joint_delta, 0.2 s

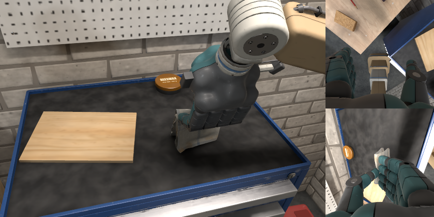R joints -4 62 136 39 -103 -103, 382 -463 1089, 32 -32 -89, -64 62 -45, 0, tips 0 -14 181, 43 7 184, 14 7 184, -14 7 184, -43 7 184. L joints 74 -7 40 10 -108 117, 654 -26 1133, 0 0 -100, 0 -100 0, 156, tips 0 97 180, 43 -93 183, 14 -93 183, -14 -93 183, -43 -93 183. Torso joints 674. Camera 230 3 1456, 38 -70 -61, -86 -50 4

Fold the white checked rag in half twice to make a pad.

R484614508585588517500t500512495i500494497m500494497r500494497l500494497 L499500501500500500500
